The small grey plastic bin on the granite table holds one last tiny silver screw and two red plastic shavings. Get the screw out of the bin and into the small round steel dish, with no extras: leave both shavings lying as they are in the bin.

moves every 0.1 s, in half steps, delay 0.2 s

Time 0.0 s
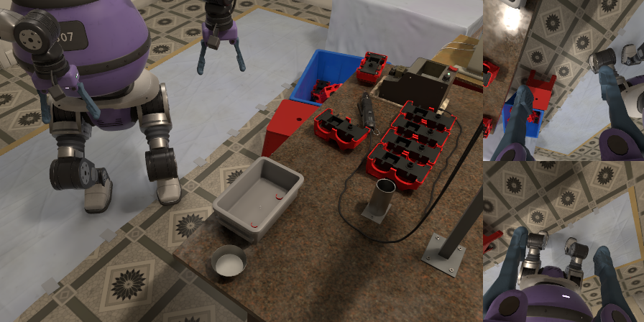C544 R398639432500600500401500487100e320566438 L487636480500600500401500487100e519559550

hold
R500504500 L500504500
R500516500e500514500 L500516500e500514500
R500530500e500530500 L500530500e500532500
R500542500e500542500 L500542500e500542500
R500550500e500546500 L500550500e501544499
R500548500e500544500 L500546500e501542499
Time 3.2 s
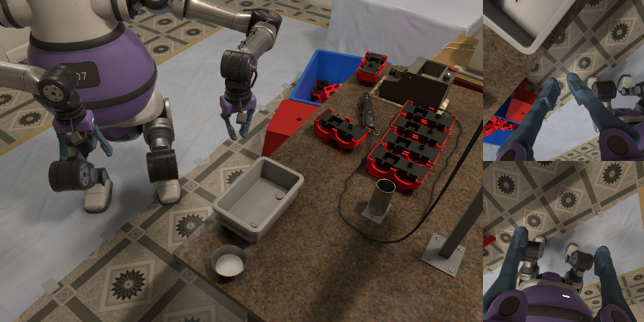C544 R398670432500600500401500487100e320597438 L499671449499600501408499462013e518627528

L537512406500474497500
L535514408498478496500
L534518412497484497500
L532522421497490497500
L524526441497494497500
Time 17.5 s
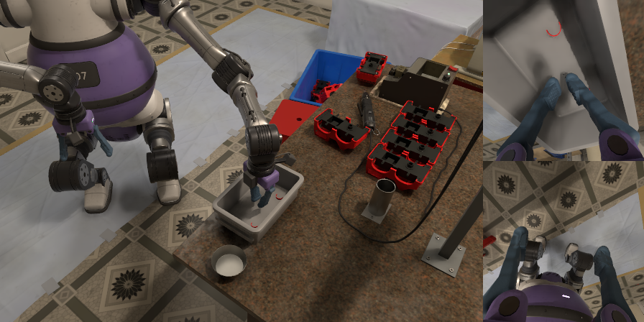C544 R398670432500600500401500487100e320597438 L512697412500600500564500423010e494646490

L500520500
L500514500
hold
hold
L500508500500500500495
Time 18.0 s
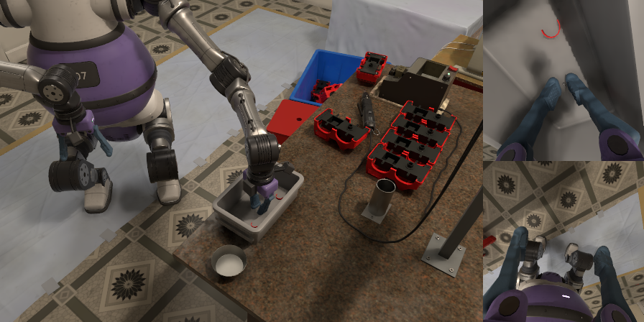C544 R398670432500600500401500487100e320597438 L511703412500600500564500423010e492648490

L500508500500500500495
L500508500500500500495
hold
hold
L500506500
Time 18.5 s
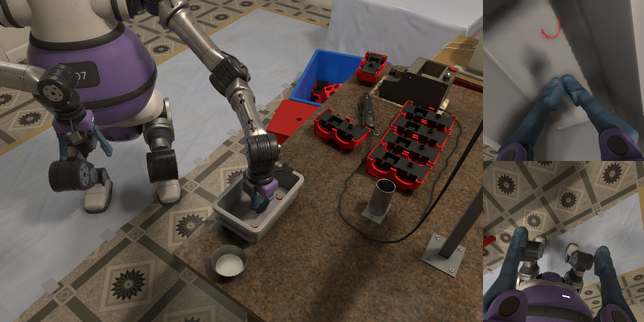C544 R398670432500600500401500487100e320597438 L511703412500600499564500423000e492648490

hold
hold
L500504500503500500503
hold
L500504500500500500500
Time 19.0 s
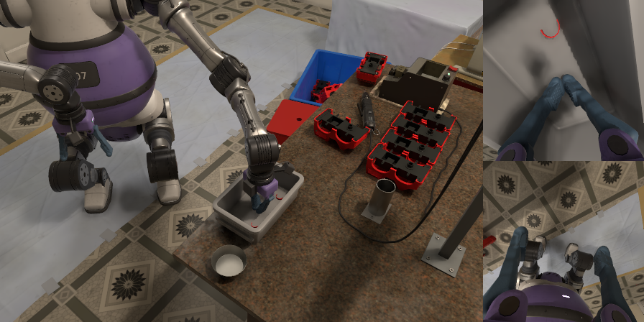C544 R398670432500600500401500487100e320597438 L512703412500600500564500423000e492648490

hold
hold
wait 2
L500504503500500500495
hold
hold
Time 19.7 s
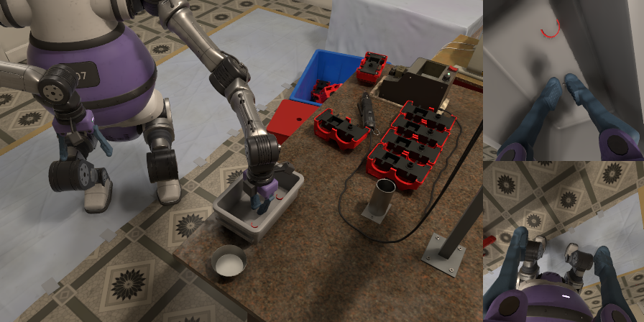C544 R398670432500600500401500487100e320597438 L512703412500600500564500423008e492648490

L500504500
hold
hold
hold
hold
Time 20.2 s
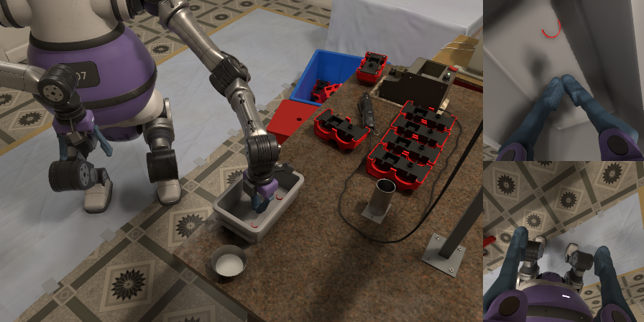C544 R398670432500600500401500487100e320597438 L512703412500600500564500423000e492648490

L500504500500500500510
L500504500500500500504
hold
hold
L499504501
L500498500
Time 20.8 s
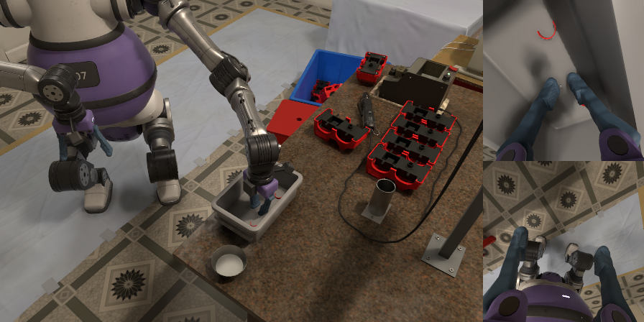C544 R398670432500600500401500487100e320597438 L512703412500600500564500423011e492648490

L499496499
L496496496
L496500496
L497506497
L499508499
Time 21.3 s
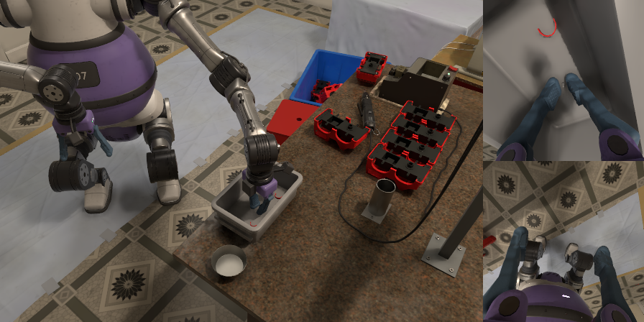C544 R398670432500600500401500487100e320597438 L511703412500600500564500423010e492648490

hold
L500506500
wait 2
L500498500
L500492500500502500500
L500492500500514500500
L500494500500530500500
L501498501500536500500
